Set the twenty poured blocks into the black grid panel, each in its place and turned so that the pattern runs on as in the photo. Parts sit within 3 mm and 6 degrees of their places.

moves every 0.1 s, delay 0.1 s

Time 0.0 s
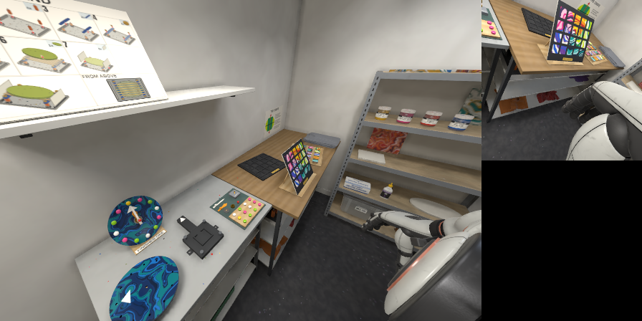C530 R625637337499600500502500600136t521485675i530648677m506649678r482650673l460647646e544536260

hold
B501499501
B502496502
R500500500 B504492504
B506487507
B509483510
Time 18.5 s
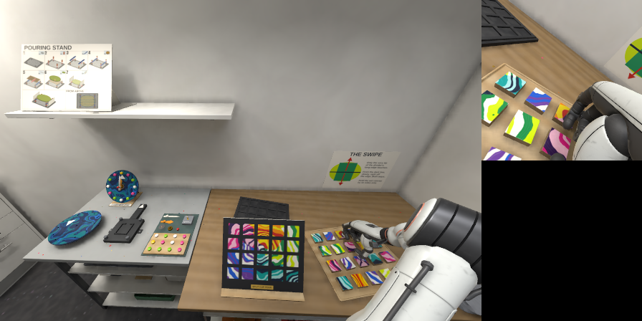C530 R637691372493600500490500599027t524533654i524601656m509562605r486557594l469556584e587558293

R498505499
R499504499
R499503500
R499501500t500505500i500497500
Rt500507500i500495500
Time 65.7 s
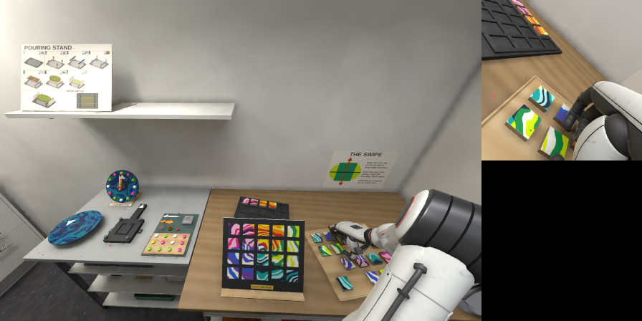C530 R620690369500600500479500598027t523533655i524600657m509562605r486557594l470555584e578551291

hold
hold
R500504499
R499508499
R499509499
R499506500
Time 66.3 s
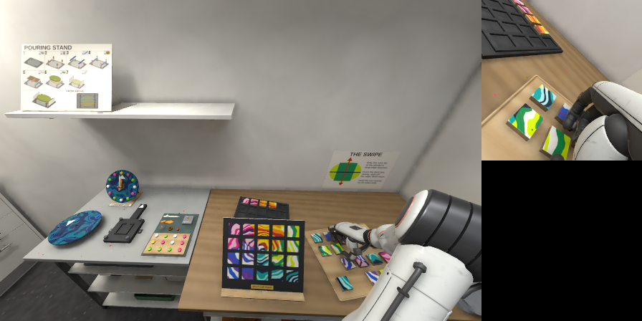C530 R620692369500600500479500598027t523533655i524600657m509562605r486557594l470555584e579552291

R500503500
Rt501505500i500497500
R499500499t501507500i500495500
Ri501495500
Rt500499499i500499499
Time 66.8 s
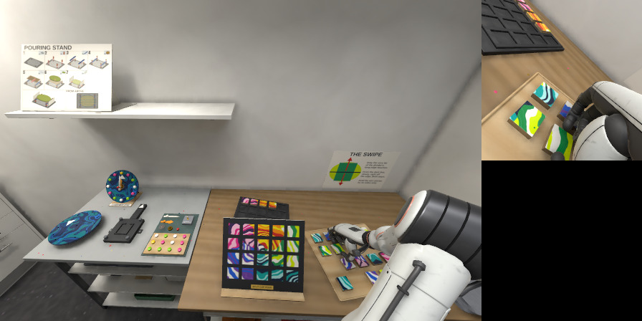C530 R620694369500600500479500598022t524537655i524598657m509562605r486557594l470555584e580553292

Rt500502498i500496498m500500499r500500499l501500499
Rt500503498m500500496r500500497l501501497
Rt500505499m500500495r500500496l501501496
R500494499i501495499m500500495r500500496l500500496
R499489500t501506499m500500496r500500496l500500497
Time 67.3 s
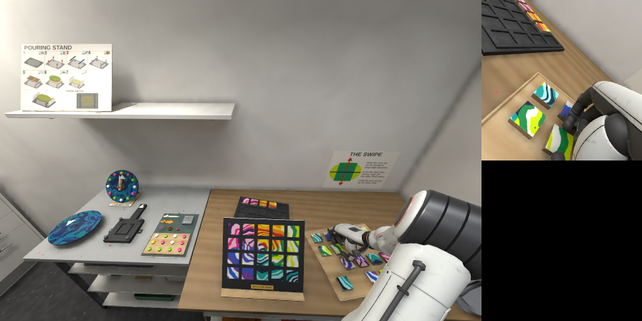C530 R619694369500600500479500598022t524536655i524597656m509562601r486557590l470556581e580553292

R495485505500501500500t501506498i501494498m500500496r500501496l500501497
R490484512500502500500t501507498i501493498m500500496r500501496l501501497
R482484522499504500500
R475485530499506500500t500509497i501492497m500501497r499501497l500501497
R470486537499507499500
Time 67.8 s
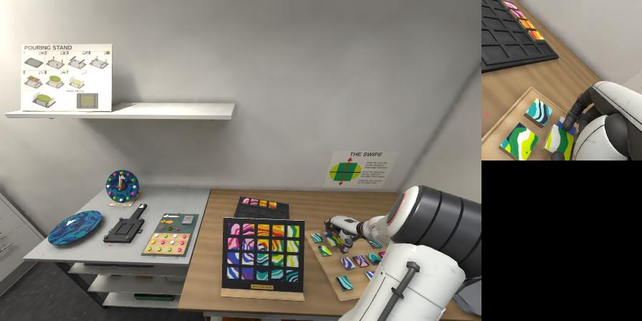C530 R613686378500600499485501599022t524536655i524597657m509562594r486558584l470557576e572550292

R466487542499507499500t501510497i502490497m500501497r499501497l500501498
R465491543499507499500
R465495544500508499500m500501497r500502498l500501498
R465498543500508499500
R466498542500508500500
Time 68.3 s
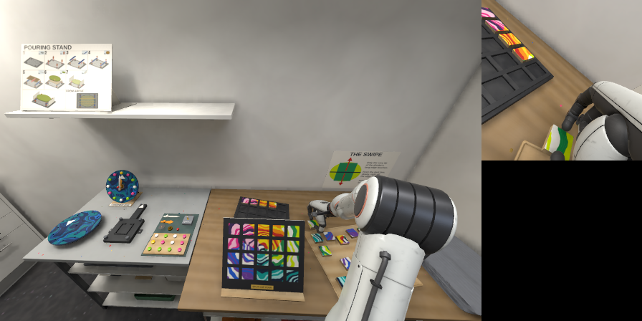C530 R596682399501600496498504600023t524536655i525596657m509564590r486560581l469559573e564550298

R469499538500507500500
R471498536500507500500
R472498534500506500500
R472499535500506499500
R472501535500507499500r500501499
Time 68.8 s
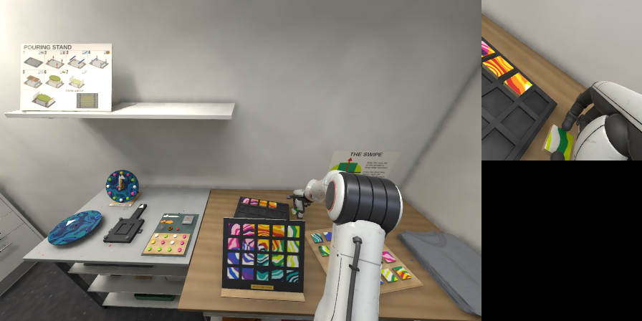C530 R580682419501600493511507599023t524536655i525596657m509564589r486561580l469559572e557554309

R473505533500507500500
R475508531500506500500
R481509523500504500500
R487507514501503500500
R494504506
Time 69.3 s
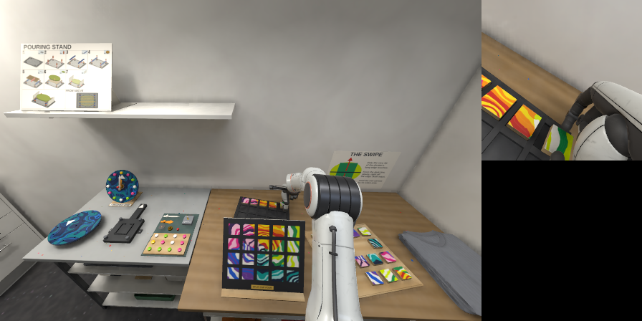C530 R568686435501600491521508597023t524536655i525596657m509564589r486561580l469559572e551563320

hold
R501499500
hold
hold
R500503498501501500500
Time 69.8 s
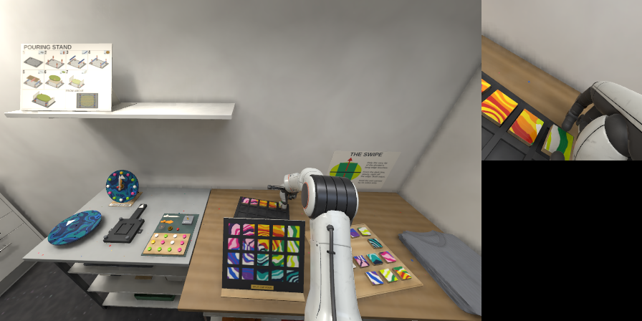C530 R567687436501600492522507597023t524536655i525596657m509564589r486561580l469559572e551564322

R501507498
R501508498
R501506499
R500503499
R500501500
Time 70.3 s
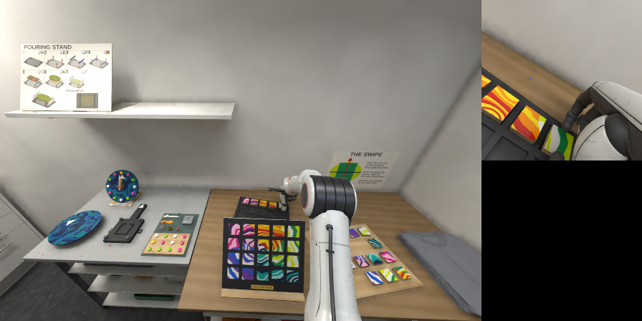C530 R567690436501600493522507597023t524536655i525596657m509564589r486561580l469559572e551565323

R499500501
R498500502
R498500502
R499501500t501509497i501492496
Rt500504499i500497499
